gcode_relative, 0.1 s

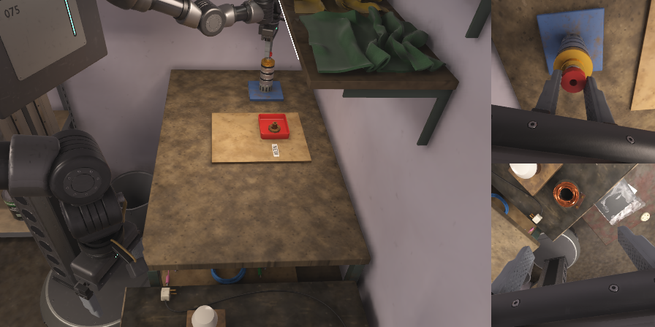R 538 -333 285, 0 0 -100, 0 -100 0, 110. L 376 817 193, 0 -1 -100, 16 -99 1, 30. Base. Camera 880 -578 929, -28 68 -68, 91 42 4

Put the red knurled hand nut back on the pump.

T2 G91 G1 X0.0 Y0.4 Z-0.1 A0.0 B0.0 C-12.0 S0.0
